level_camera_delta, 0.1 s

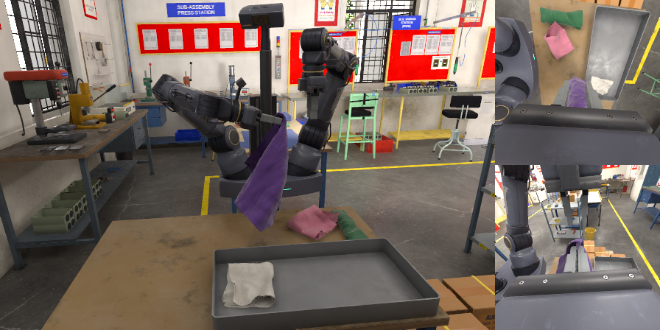R 90 189 1004, 94 27 23, 24 0 -97, 2. L 203 177 1029, 0 100 0, 9 0 -100, 30. Base. Camera 665, -1 32 95, 100 3 0

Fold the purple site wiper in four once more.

R498497501498501505498 L501501500500500500510 B500500500
